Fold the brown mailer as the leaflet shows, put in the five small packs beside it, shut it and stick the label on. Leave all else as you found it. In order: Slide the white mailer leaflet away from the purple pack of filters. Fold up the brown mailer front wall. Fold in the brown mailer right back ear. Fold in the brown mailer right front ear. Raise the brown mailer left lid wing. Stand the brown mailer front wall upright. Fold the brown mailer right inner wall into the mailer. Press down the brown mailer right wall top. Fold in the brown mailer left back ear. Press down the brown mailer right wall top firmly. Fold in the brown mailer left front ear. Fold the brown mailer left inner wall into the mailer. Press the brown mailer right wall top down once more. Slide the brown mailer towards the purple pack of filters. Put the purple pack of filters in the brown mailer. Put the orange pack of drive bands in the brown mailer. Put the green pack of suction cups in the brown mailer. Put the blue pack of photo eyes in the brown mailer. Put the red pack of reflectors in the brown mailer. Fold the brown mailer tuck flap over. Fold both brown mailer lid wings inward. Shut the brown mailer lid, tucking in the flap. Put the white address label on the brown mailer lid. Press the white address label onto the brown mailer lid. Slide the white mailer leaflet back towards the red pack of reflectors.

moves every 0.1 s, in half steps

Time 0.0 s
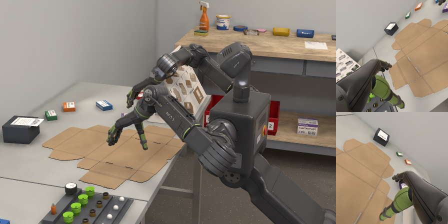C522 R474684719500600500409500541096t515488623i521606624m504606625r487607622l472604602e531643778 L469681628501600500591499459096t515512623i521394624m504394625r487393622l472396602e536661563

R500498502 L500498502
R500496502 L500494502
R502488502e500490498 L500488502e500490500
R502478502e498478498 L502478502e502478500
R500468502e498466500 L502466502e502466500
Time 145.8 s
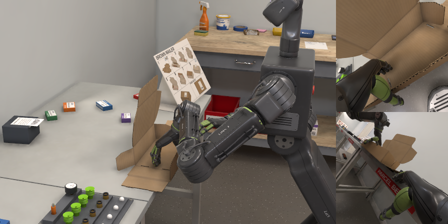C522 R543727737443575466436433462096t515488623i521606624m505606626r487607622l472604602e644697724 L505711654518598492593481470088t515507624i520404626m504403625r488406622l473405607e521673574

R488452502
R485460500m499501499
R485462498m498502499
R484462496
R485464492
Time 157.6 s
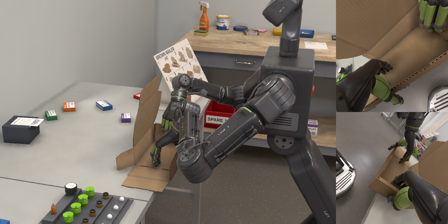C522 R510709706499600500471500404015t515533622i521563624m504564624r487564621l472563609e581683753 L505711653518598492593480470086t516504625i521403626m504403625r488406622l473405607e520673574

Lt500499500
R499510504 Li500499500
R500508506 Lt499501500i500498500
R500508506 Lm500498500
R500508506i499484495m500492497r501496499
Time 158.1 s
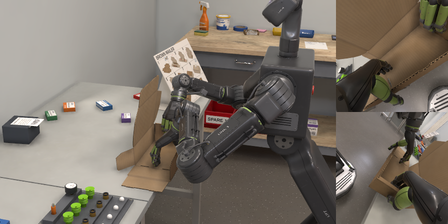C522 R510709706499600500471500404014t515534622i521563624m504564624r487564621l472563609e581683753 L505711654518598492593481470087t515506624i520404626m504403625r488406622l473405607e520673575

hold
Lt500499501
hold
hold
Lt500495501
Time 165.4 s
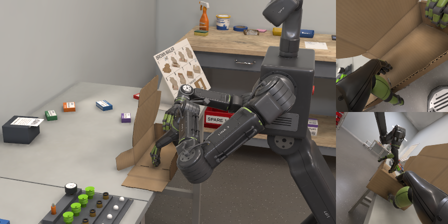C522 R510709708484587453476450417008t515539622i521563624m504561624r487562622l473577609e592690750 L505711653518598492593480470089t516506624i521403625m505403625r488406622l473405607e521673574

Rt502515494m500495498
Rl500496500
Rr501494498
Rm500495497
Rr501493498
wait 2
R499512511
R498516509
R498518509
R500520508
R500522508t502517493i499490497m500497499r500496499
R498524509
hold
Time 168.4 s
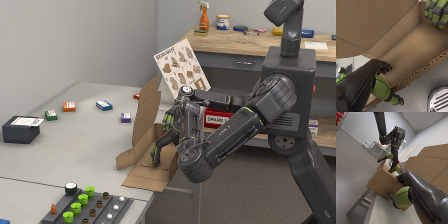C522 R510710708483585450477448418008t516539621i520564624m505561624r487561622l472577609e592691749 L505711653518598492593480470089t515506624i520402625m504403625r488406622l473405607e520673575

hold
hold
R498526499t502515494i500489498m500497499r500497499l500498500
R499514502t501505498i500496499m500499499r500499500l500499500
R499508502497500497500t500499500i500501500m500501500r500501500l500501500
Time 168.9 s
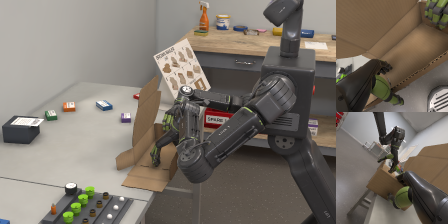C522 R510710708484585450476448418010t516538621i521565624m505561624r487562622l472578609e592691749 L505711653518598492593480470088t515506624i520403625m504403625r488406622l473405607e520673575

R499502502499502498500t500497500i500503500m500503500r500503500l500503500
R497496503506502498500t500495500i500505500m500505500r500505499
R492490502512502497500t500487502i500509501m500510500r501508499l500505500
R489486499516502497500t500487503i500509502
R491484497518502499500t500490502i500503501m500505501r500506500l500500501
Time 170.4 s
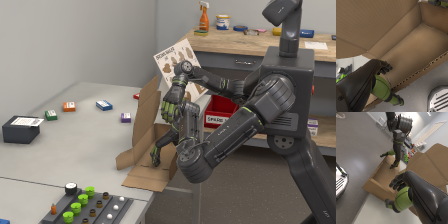C522 R509694711492599488472487405036t515521624i521572625m505572625r488573621l472575609e582679758 L505711654518598492593480470089t515507624i520403625m504403625r488406622l473405607e521673574

R502500520
R500502506499500498500
hold
hold
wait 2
R496506499
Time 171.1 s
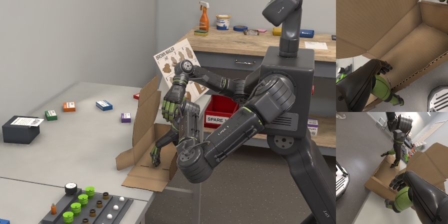C522 R510694713493599488472487405036t515521624i521572625m505572625r488573621l472575609e583678759 L505711654518598492593480470089t515507624i520403625m504403625r488406622l473405607e521673574

R496512499
R498514499
R498510499
R496510501
R496512501m499501501
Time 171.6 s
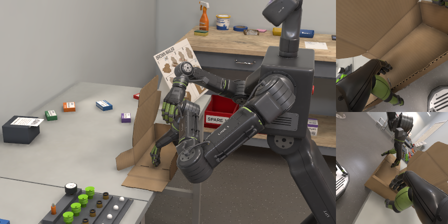C522 R510696713492599488472486405036t515521624i521572625m505572625r488573621l472575609e583679758 L505711654518598492593480470089t515507624i520403625m504403625r488406622l473405607e521673574

R498514501
R496516501t500500501i500501500m499502501
R496516501
R496516501
Rm500503502
Rm500503503
R496516501
R496520501m499504503
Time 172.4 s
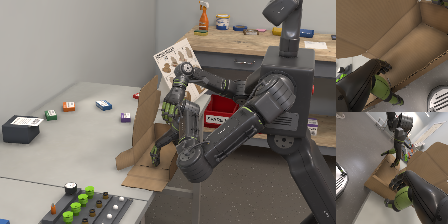C522 R510696713491599487472485405036t515521625i521572625m504571624r488573621l472575609e584680758 L505711654518598492593480470089t515507624i520403625m504403625r488406622l473405607e521673574

R496524501i501501500
R496526501
R496530501m499505504
R496532501
R497534503m499506505
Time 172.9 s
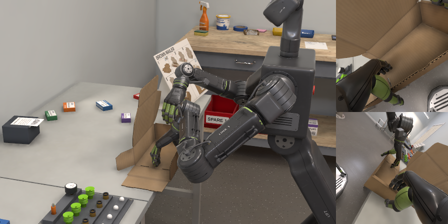C522 R510696713490599486473484405035t515521625i521572625m504570623r488573621l472575609e584680758 L505711653518598492593480470089t515506624i520402625m504403625r488406622l473405607e521673574

R497534503i500502501m499507506
Rm499508506
Rm499509506
hold
R497532503t500495500i499505500m499516506r500505500l500505500
R497520503t500483499i499519499m499532504r500515501l500517499
R497506503t500480500i500521499m500535504r500516501l500519498
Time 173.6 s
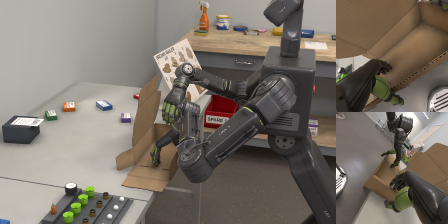C522 R510696713490599486473484405046t515516625i521581626m504572624r487579622l472582610e584680758 L505711654518598492593480470089t515506624i520402625m504403625r488406622l473405607e520673574

R496492499i500513499m500537502r500515500
R496482495501502496500t500493500m499532498
R505480509495510491500i500499500m500498498
R516492525489518484500m500488500
R517500530486522481500m500486500
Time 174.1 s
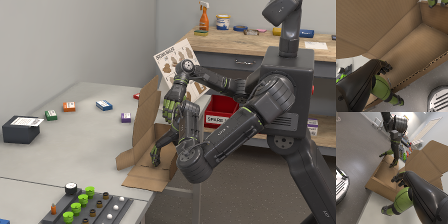C522 R512693716497599484465484408082t515501625i521593625m504601626r487594622l473593608e585678760 L505711654518598492593480470089t515507624i520403625m504403625r488406622l473405607e521673574

R517502530486524481500
R517502530485524479500m500497500
R518502532485522479500
R517502530486522481500m500499500
R515504529486524481500
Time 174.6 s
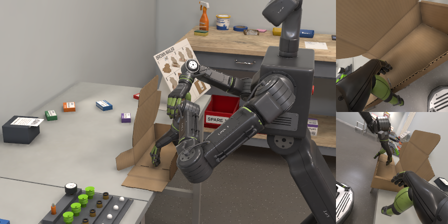C522 R517693723509595471444481419078t515500625i521593625m504594626r487594622l473593608e594678763 L505711654518598492593480470089t515507624i520403625m504403625r488406622l473405607e521673574

R504504526486524481500
R492502523486522481500
R485502521486522481500
R485502519486522481500
R485502519487522483500
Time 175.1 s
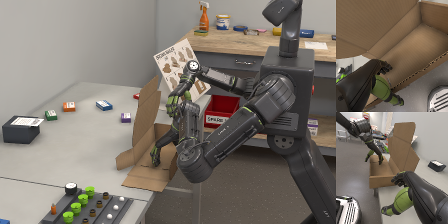C522 R518694730518587455423483438078t515500625i521593625m504593625r487594622l473593608e596678764 L505711654518598492593480470089t515507624i520403625m504403625r488406622l473405607e521673574

R485500521487522483500
R487502520486522481500
R487502520486522481500
R485502521486522481500
R485504519487522483500
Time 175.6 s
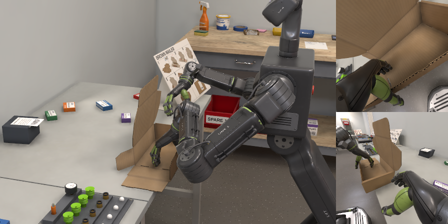C522 R515694735521578441411490455078t515500625i521593625m504593625r487594622l473593608e596678764 L505711654518598492593480470089t515507624i520403625m504403625r488406622l473405607e521673574

R481506508487522483500
R476508497486522481500
R473508493486522481500
R473508493487522483500
R475508493487522483500
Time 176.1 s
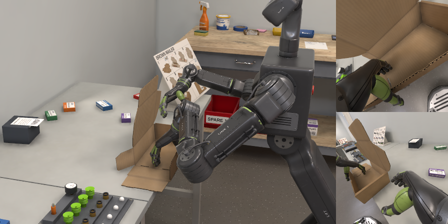C522 R509695735519565426403502477078t515500625i521593625m504593625r487594622l473593608e595679763 L505711654518598492593480470089t515507624i520403625m504403625r488406622l473405607e521673574

R474510491486524481500
R474510491486524481500
R475510493486522481500
R475508493487522483500
R474506491487522483500
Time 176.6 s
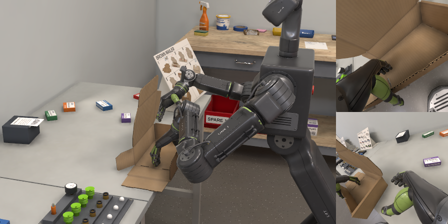C522 R503697733512552415402517497078t515500625i521593625m504593625r487594622l473593608e594681761 L505711654518598492593480470089t515507624i520403625m504403625r488406622l473405607e521673574

R472504477487520483500
R468502464487520485500
R468502455487520485500
R468502455489518484500
R468500457489518484500
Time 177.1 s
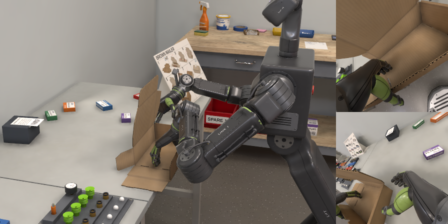C522 R495697724502540408406533512078t515500625i521593625m504593625r487594622l473593608e591684757 L505711654518598492593480470089t515507624i520403625m504403625r488406622l473405607e521673574

R471500459490518486500
R481506464
R490510467
R496512472
R497510476500502500500
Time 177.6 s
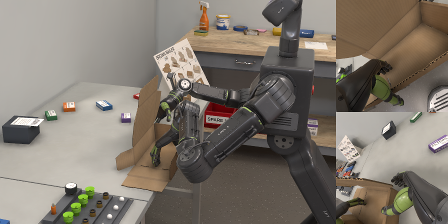C522 R491699714497536407410539518078t515500625i521593625m504593625r487594622l473593608e590687753 L505711654518598492593480470089t515507624i520403625m504403625r488406622l473405607e521673574

R497506484
R498502492
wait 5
R498502501
hold
hold
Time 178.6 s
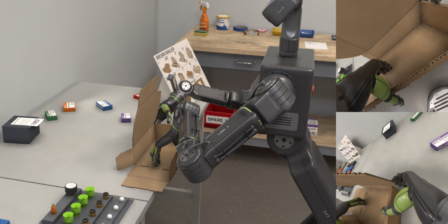C522 R492699712496536407410539518078t515500625i521593625m504593625r487594622l473593608e590688753 L505711654518598492593480470089t515507624i520403625m504403625r488406622l473405607e521673574

hold
R501504498t500511500i500488500m500488500r500489500l500495502
R505506496
R505508496t500510500i500494500m500494500r500490500l500495501
R504508499t499503500i500497500l500496500
R503508497499500498500t499503500r500500499
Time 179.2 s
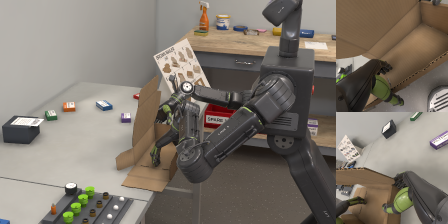C522 R493700712496536407410539519062t517508625i521583625m504586625r488584622l473586609e592688753 L505711654518598492593480470089t515507624i520403625m504403625r488406622l473405607e521673574

R503508497t498504500l499497500
R505508496i500499500
R505510496t497504500m500499500r500499500
R505512496t497503500i500497500l500497500
R505514494t497511499i500493500m500496500
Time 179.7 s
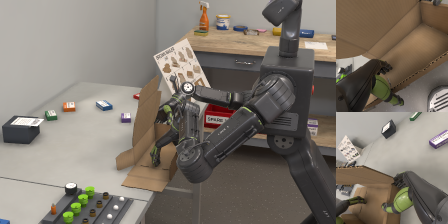C522 R494701712496535406410539519061t519509625i521583625m505587625r488586621l472583609e593688753 L505711654518598492593480470089t515507624i520403625m504403625r488406622l473405607e521673574

R505516494501500498500t497519498i499489499m500494499r500497500
R503516495t497520497i499489499m500493499
Rt496521497i499489499m499492499l500497500
Rt495517498r499497501l500496500
Rt494510499i499493500r499498501l500496500
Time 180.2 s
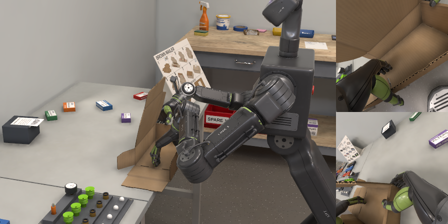C522 R494701712495536407410538520048t522517624i521577625m504583625r488587621l472579609e593689752 L505711654518598492593480470089t515507624i520403625m504403625r488406622l473405607e521673574

Rt493506500i500496500m500496500
Rt493502500i500498500m500497500r500499500
R504516501t493501500
R505518503t493501500i500499500m500498500
R506520505t492500500
R506524505i499499500m499498500
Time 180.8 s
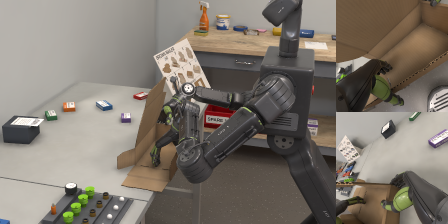C522 R494701712495535407410538519051t524514625i522577626m505583625r488587621l472577609e594689753 L505711654518598492593480470089t515507624i520403625m505403625r488406622l473405607e521673574

R506524505t491500500r499500500
R506524505i499499500r499500500
R505522503
hold
Rt486504500
Rr500499500
R504516501t490504500
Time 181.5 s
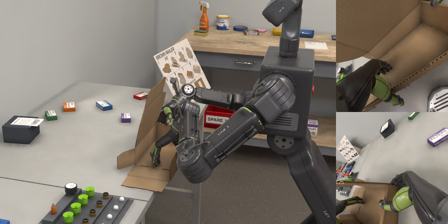C522 R494703713495535406410539519054t529512624i521578626m504583626r487587621l472577609e594689752 L505711654518598492593480470089t515507624i520403625m505403625r488406622l473405607e521673574

R502506499t489497501i500505501m500503500r500504501l500507500
R499494498t488485501i500516501m500514501r500513501l500516498
R494486495t489479500i500525499m500521500r500516500l500524494
R491480497t490479497i500519498m500518499
R490482507t493486496i500512497r500509499
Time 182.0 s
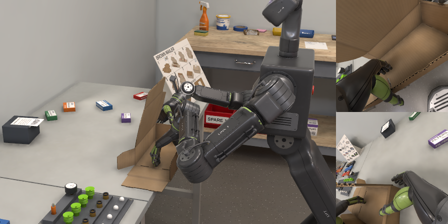C522 R494700713496536407410540519095t518492625i521602626m504603626r487602622l472600605e593688753 L505711654518598492593480470089t515507624i520403625m504403625r488406622l473405607e521673574

R492486521t496495498l500505497
R492490528t499499500
R496490530501498502500
R514492542509490508500
R532494553517484514500l500499501
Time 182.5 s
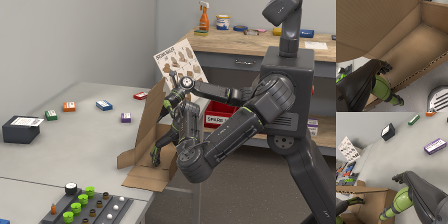C522 R494697721498538407409537517096t515488623i521604625m504606625r487607622l472605602e592685756 L505711654518598492593480470089t515507624i520403625m504403625r488406622l473405607e521673574

R541496561522480517500l500499501
R540496557522478517500l499500500
R532494536519478515500
R523492514519478515500l500501500
R518492503519480515500
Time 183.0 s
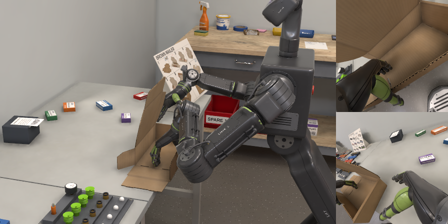C522 R504696733506553415402521506096t515488623i521604625m504606625r487607622l472603603e598681762 L505711654518598492593480470089t515507624i520403625m504403625r488406622l473405607e521673574

R515490502519480515500
R516492504519480515500
R518492503519480515500
R520492503519480515500
R518490503519480515500
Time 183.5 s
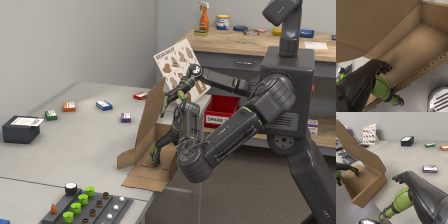C522 R510695734512569428401506489096t515488623i521604625m504606625r487607622l472605602e601678765 L505711654518598492593480470089t515507624i520403625m504403625r488406622l473405607e521673574

R517490501519480515500
R518492503519480515500
R518492503519480515500
R516492499519480515500
R511492488521480515500
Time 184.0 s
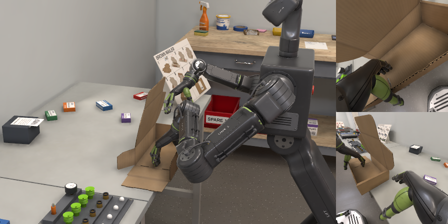C522 R516692736512583446405493469096t515488623i521604625m504606625r487607622l472605602e604676767 L505711654518598492593480470089t515507624i520403625m504403625r488406622l473405607e521673574

R503490476521480515500
R501488468520478517500
R503490468520478517500
R501490468520478517500
R502488470522478517500
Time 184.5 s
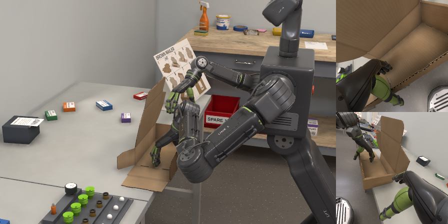C522 R518690731507593463414487451096t515488623i521604625m504606625r487607622l472605602e603675768 L505711654518598492593480470089t515507624i520403625m504403625r488406622l473405607e521673574

R503488468522478517500
R503490468520480517500
R503492468520480517500
R499492467522478517500
R484496455522478517500
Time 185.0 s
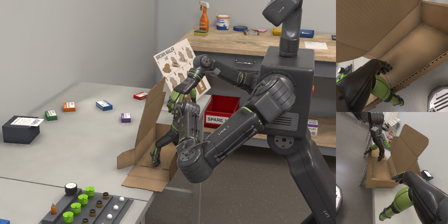C522 R519688722495599485430486430096t515488623i521604625m504606625r487607622l472605602e601674768 L505711654518598492593480470089t515507624i520403625m504403625r488406622l473405607e521673574

R470500440520478517500
R464502434522478518500
R461504432522478518500
R463504432522478518500
R463504432523478520500
